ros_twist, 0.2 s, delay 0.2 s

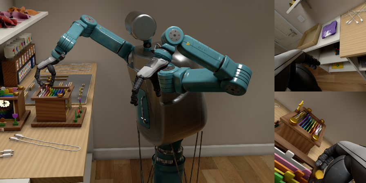R 584 -140 154, 0 0 -100, 91 -41 0, 32, tips 15 23 124, 23 69 125, 6 71 125. L 297 469 246, 0 0 -100, -91 -42 0, 96, tips 15 12 123, 21 -106 124, 4 -106 125. Base. Camera 705 1598 638, -30 -91 -30, -95 31 1

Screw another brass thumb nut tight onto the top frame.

right_twist: {linear: {x: -0.017, y: -0.019, z: 0.011}, angular: {x: 0.00, y: 0.00, z: 0.00}}
right_gripper: {position: 0.033}
right_thumb: {thumb_x: 0.000, thumb_y: 0.000, thumb_z: 0.000}
right_index: {index_x: 0.000, index_y: 0.000, index_z: 0.000}
right_middle: {middle_x: 0.000, middle_y: 0.000, middle_z: 0.000}
left_twist: {linear: {x: 0.000, y: 0.000, z: 0.000}, angular: {x: 0.00, y: 0.00, z: 0.00}}
left_gripper: {position: 0.096}
left_thumb: {thumb_x: 0.000, thumb_y: 0.000, thumb_z: 0.000}
left_index: {index_x: 0.000, index_y: 0.000, index_z: 0.000}
left_middle: {middle_x: 0.000, middle_y: 0.000, middle_z: 0.000}
cmd_vel: {linear: {x: 0.000, y: 0.000}, angular: {z: 0.00}}
